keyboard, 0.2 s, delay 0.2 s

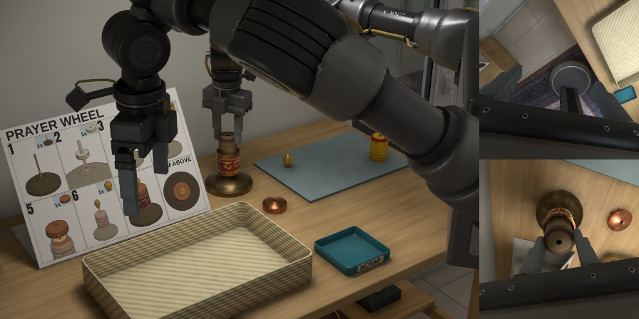R -38 845 1727, -1 100 0, 89 0 -46, 44. L -136 549 969, 0 100 0, 24 0 97, 110. Base. Camera 982, -1 47 88, 100 1 0

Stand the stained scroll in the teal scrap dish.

R> d2 r28 s4 x10
